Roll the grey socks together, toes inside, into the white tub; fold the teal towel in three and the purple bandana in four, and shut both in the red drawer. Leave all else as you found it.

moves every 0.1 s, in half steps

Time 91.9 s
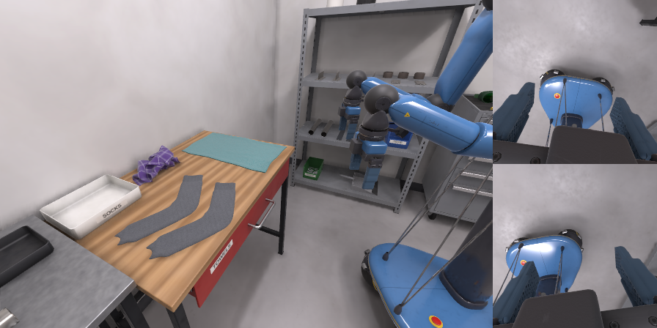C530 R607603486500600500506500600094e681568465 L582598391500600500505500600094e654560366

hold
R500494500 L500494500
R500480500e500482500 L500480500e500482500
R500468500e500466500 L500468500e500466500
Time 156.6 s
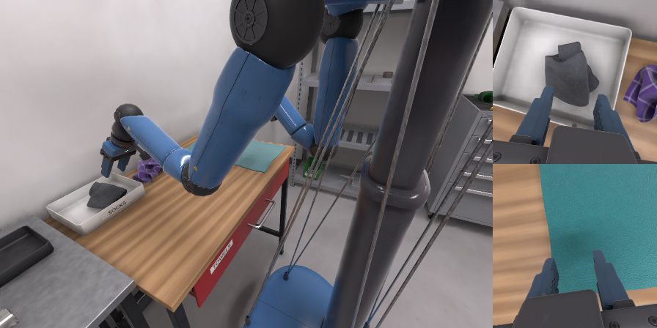C530 R497598479470594516547500588044e563587425 L379599414447585505538518591050e470573363

hold
hold
hold
hold
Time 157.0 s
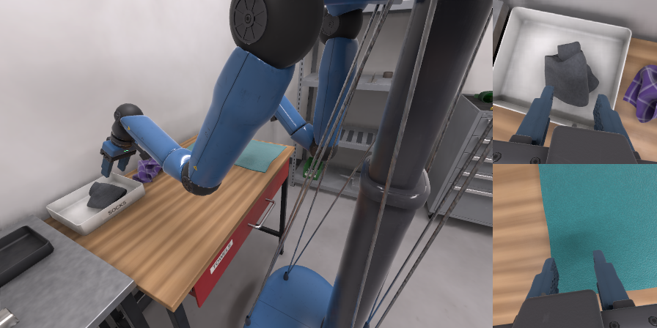C530 R497598480470594516547500588044e563587425 L379599414447585505537518591050e470573364

hold
hold
hold
hold
R500490500e502490499 L500490500e502492499
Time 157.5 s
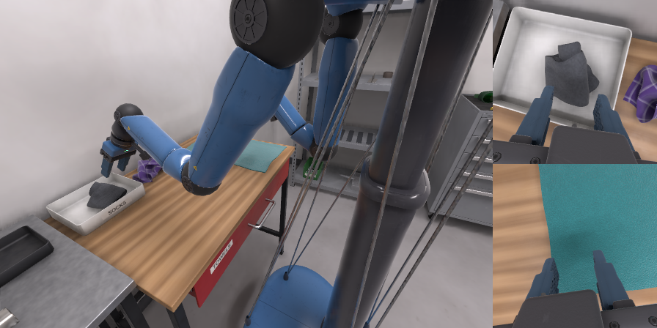C530 R497598480470594516547500588044e563587425 L379599414447585505537518591050e470573364

R500476500e502476499 L502474499e502476499
R500460500e500462500 L502460499e500464500
R502450499e497458502 L502452499e498458501
R502448499e495458503 L500448500e498456501
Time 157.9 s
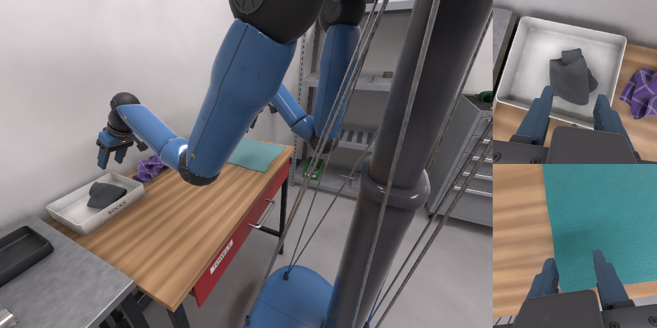C530 R497588480470594516547500588044e562580426 L379590414447585505537518591050e470566364

R500452500e497458502 L500452500e498458501
R500456500e498458501 L500456500e500458500
R500458500e500458500 L500458500e500458500
R500460500e502458499 L500460500e502460499
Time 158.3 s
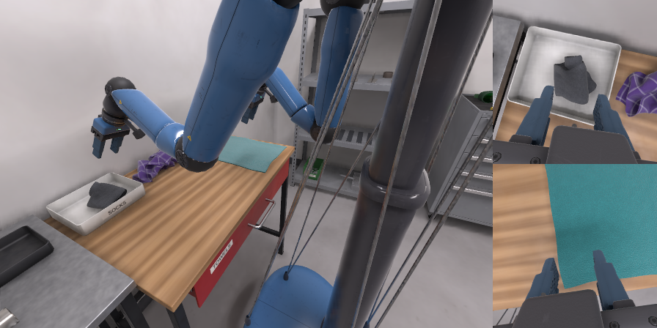C530 R497578480470594516547500588044e562571426 L379580414447585505537518591050e469556364

R500460500e502458499 L500462500e502460499
R500464500e503458498 L502464499e502460499
R500474500e507462493 L502474499e503464498
L500488500
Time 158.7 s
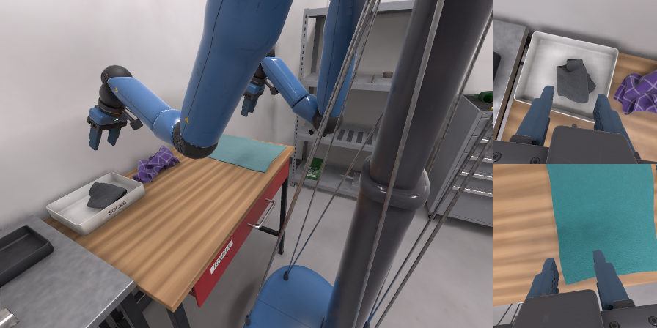C530 R497572480470594516547500588044e563562426 L379573414447585505537518591050e470548364

hold
hold
hold
R500498500
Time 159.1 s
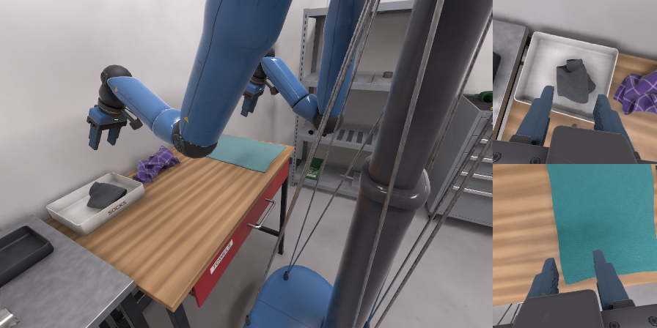C530 R497572480470594516547500588044e563562425 L379573414447585505537518591050e470547364

R502498499 L503500498
R503502493502494499500 L517504497497508499500
R505510485503484498500 L535508492494516499497
R510518475506472494500 L564516485491528496500
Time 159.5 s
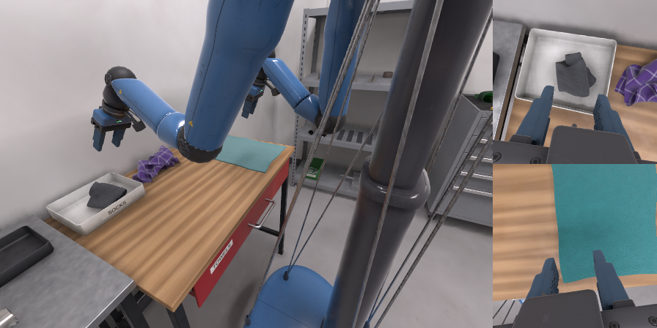C530 R497574478470594515540498592044e564562424 L384575413448585507545520587050e473549362

R514524465509464492500 L590524481488538496496
R518528460509458492500 L603528480483544496500
R518528458509456492497 L609530478482546495500
R517530459511454491500 L608530477482548495500
